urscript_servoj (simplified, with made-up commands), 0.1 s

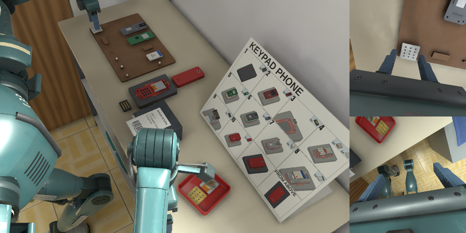R joints 94 45 -63 115 -74 115 -106, 374 -182 220, 0 0 -100, 0 -100 0, 110. L joints 84 103 -89 77 92 -86 -10, 259 685 48, 0 0 -100, 28 -96 0, 49. Torso joints 255. Base. Camera 348 -430 841, 13 58 -80, 98 -21 0
right: servoj([1.6402, 0.7847, -1.1063, 1.9986, -1.2930, 2.0108, -1.8535])
right: rq_move(0)
left: servoj([1.4743, 1.8031, -1.5513, 1.3487, 1.6098, -1.5019, -0.1668])
left: rq_move(142)
set_torso([0.255])
set_base([0.000, 0.000, 0.0000])

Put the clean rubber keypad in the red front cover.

left: servoj([1.4724, 1.8038, -1.5560, 1.3523, 1.6115, -1.4942, -0.1634])
